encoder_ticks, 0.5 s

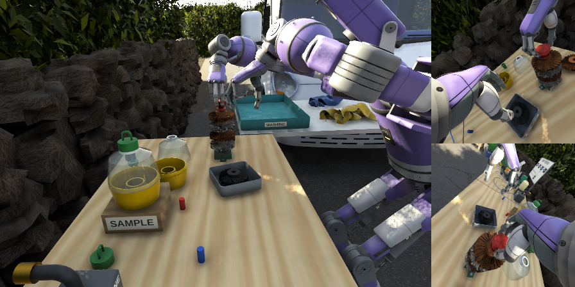R joints -46 137 97 71 120 -80 -46, 596 -171 229, 0 0 -100, 24 97 0, 37, tips 16 19 124, 25 71 126, 7 71 125, -10 43 56. L joints 142 30 -82 107 76 -86 66, 532 19 259, 0 0 -100, -98 20 0, 57, tips 15 -11 124, 23 -83 126, 6 -83 125, -10 -41 66. Torso joints 311. Base. Camera 651 820 466, -3 -92 -38, -100 5 -5
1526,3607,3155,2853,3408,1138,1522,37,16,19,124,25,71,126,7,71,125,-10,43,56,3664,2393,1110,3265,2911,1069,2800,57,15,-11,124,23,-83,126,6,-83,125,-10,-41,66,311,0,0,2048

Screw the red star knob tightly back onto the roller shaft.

1637,3519,3026,3152,3063,1298,2331,22,21,61,108,21,48,118,6,50,116,-10,43,56,3667,2392,1112,3263,2914,1066,2798,57,15,-10,124,23,-84,125,6,-83,125,-10,-41,65,310,0,0,2048
